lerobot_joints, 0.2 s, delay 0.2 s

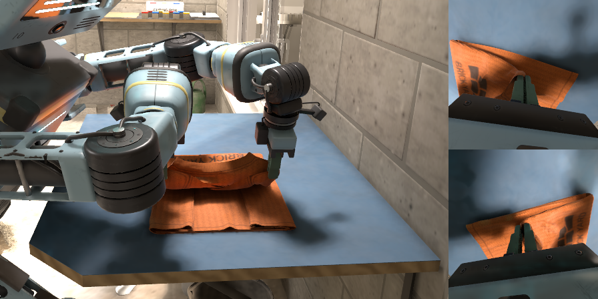R joints 129 12 -81 110 -82 84 -94, 391 60 879, -5 24 -97, -21 95 24, 7. L joints 138 8 -102 60 -80 101 61, 621 100 879, -5 23 -97, 20 -95 -24, 2. Torso joints 275. Base. Camera 593 -916 1302, -7 93 -35, 100 9 3
{"right_j1.pos": 128.9, "right_j2.pos": 12.2, "right_j3.pos": -81.2, "right_j4.pos": 109.8, "right_j5.pos": -82.2, "right_j6.pos": 83.7, "right_j7.pos": -94.0, "right_grip.pos": 6, "left_j1.pos": 138.5, "left_j2.pos": 8.0, "left_j3.pos": -101.7, "left_j4.pos": 59.6, "left_j5.pos": -80.1, "left_j6.pos": 100.7, "left_j7.pos": 61.1, "left_grip.pos": 2, "t1.pos": 274.6, "forward.pos": 0.0, "left.pos": 0.0, "turn_left.pos": 0.0}

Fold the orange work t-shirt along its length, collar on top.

{"right_j1.pos": 129.0, "right_j2.pos": 12.1, "right_j3.pos": -81.3, "right_j4.pos": 109.8, "right_j5.pos": -82.2, "right_j6.pos": 83.7, "right_j7.pos": -93.9, "right_grip.pos": 7, "left_j1.pos": 138.5, "left_j2.pos": 8.2, "left_j3.pos": -101.7, "left_j4.pos": 59.8, "left_j5.pos": -80.1, "left_j6.pos": 100.6, "left_j7.pos": 61.2, "left_grip.pos": 1, "t1.pos": 274.6, "forward.pos": 3.8, "left.pos": -18.0, "turn_left.pos": 0.0}
